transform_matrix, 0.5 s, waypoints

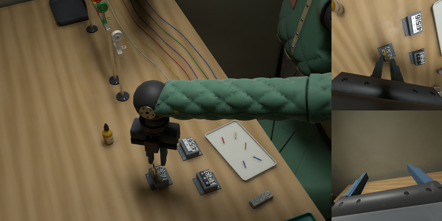R 816 41 380, 93 35 -7, 34 -93 -14, 110. L 732 485 84, 0 0 -100, -90 43 0, 20. Camera 859 1313 1114, -13 -69 -72, -97 22 -4
right matrix: 0.117 0.341 0.933 0.816 -0.106 -0.929 0.354 0.041 0.987 -0.140 -0.072 0.380; gripper: 0.110
left matrix: -0.427 -0.904 0.003 0.732 -0.904 0.427 -0.001 0.485 0.000 -0.003 -1.000 0.084; gripper: 0.020

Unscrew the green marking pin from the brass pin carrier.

right matrix: 0.116 0.341 0.933 0.816 -0.107 -0.929 0.353 0.041 0.987 -0.141 -0.071 0.380
left matrix: -0.428 -0.904 0.006 0.738 -0.904 0.428 -0.002 0.486 -0.001 -0.006 -1.000 0.053; gripper: 0.016
